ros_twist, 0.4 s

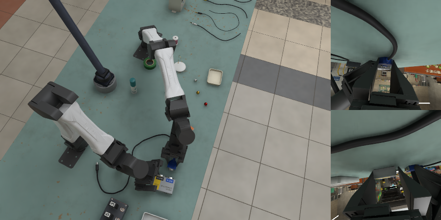R 407 -299 15, 71 18 -68, -23 97 1, 61. L 439 -200 14, 16 -69 -71, 98 19 3, 33. Camera 534 -512 1060, -19 43 -88, 90 44 2

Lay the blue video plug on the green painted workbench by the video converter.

right_twist: {linear: {x: -0.002, y: 0.001, z: -0.004}, angular: {x: 0.00, y: 0.01, z: -0.01}}
right_gripper: {position: 0.075}
left_twist: {linear: {x: 0.005, y: 0.000, z: 0.001}, angular: {x: 0.00, y: -0.01, z: 0.01}}
left_gripper: {position: 0.050}
